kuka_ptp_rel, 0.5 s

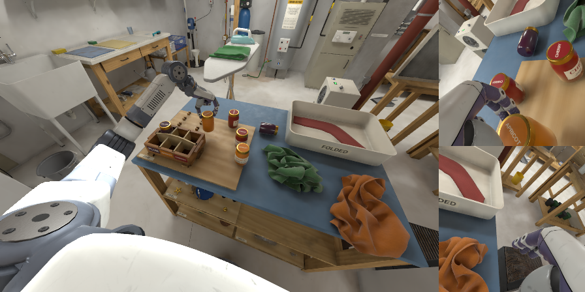R joints 100 83 -79 126 -112 93 -113, 460 -396 242, 0 0 -100, 88 -48 0, 96, tips 15 -12 123, 21 106 124, 4 106 125, -13 107 122, -28 104 102. L joints 54 43 -29 86 72 -84 -21, 625 280 148, 1 0 -100, -71 70 0, 45, tips 15 -16 124, 24 -76 125, 7 -76 125, -9 -40 60, -21 -39 55. Torso joints 632. Camera 125 29 542, 63 24 -74, 36 -93 0

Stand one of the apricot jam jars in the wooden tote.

R: PTP_REL {A1 -0.04, A2 0.00, A3 -0.03, A4 -0.10, A5 -0.02, A6 -0.08, A7 -0.07}
L: PTP_REL {A1 -6.15, A2 13.01, A3 9.30, A4 7.88, A5 10.35, A6 -4.10, A7 -2.00}
L: GRIP(30.2)
L: SET_thumb({thumb_x 0.1, thumb_y -1.0, thumb_z -0.1})
L: SET_ring({ring_x -0.4, ring_y -1.3, ring_z -2.9})
L: SET_little({little_x -0.3, little_y -1.3, little_z -2.1})
